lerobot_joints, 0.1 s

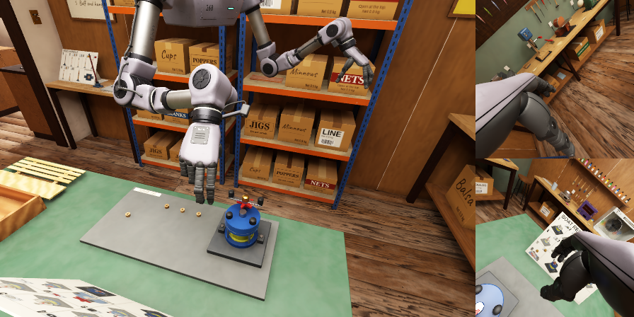R joints -5 27 110 -9 -88 67, 417 -486 274, 2 -4 -100, 48 -88 5, 60, tips 15 10 125, 24 84 126, 5 84 125, -11 40 66, -27 38 59. L joints 16 13 113 12 -92 5, 531 326 354, 0 0 -100, -100 0 0, 96, tips 15 12 123, 26 -105 124, 5 -106 125, -16 -106 122, -40 -102 103. Torso joints 668. Base. Camera 679 -793 612, -45 71 -55, 83 55 4
{"right_j1.pos": -4.8, "right_j2.pos": 27.0, "right_j3.pos": 110.4, "right_j4.pos": -9.5, "right_j5.pos": -88.3, "right_j6.pos": 66.7, "right_grip.pos": 62, "right_thumb_x.pos": 15.1, "right_thumb_y.pos": 9.5, "right_thumb_z.pos": 124.7, "right_index_x.pos": 23.8, "right_index_y.pos": 83.7, "right_index_z.pos": 125.6, "right_middle_x.pos": 5.0, "right_middle_y.pos": 84.5, "right_middle_z.pos": 125.5, "right_ring_x.pos": -11.3, "right_ring_y.pos": 40.2, "right_ring_z.pos": 66.1, "right_little_x.pos": -27.1, "right_little_y.pos": 37.8, "right_little_z.pos": 59.0, "left_j1.pos": 16.2, "left_j2.pos": 12.8, "left_j3.pos": 113.0, "left_j4.pos": 11.9, "left_j5.pos": -91.7, "left_j6.pos": 5.0, "left_grip.pos": 100, "left_thumb_x.pos": 15.0, "left_thumb_y.pos": 12.0, "left_thumb_z.pos": 123.1, "left_index_x.pos": 25.9, "left_index_y.pos": -105.4, "left_index_z.pos": 124.4, "left_middle_x.pos": 5.0, "left_middle_y.pos": -106.2, "left_middle_z.pos": 125.3, "left_ring_x.pos": -16.1, "left_ring_y.pos": -106.3, "left_ring_z.pos": 121.7, "left_little_x.pos": -39.7, "left_little_y.pos": -102.0, "left_little_z.pos": 103.2, "t1.pos": 667.6, "forward.pos": 0.0, "left.pos": 0.0, "turn_left.pos": 0.0}

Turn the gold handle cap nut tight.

{"done": true}
